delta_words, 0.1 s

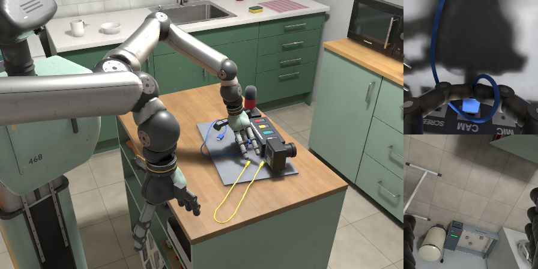R -80 619 614, 0 100 0, 65 0 76, 126, tips 0 -75 145, 23 74 147, 0 74 147, -23 74 147. L 157 864 1274, 24 97 -1, -26 7 96, 0, tips 0 12 129, 23 -95 135, 0 -6 131, -23 -95 136. Base. Camera 900, 0 54 84, 100 0 0

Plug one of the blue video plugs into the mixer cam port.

R right 0 tipaway 0 L right 7 away 2t500497498i500500500m500505497r500500500 B500500500
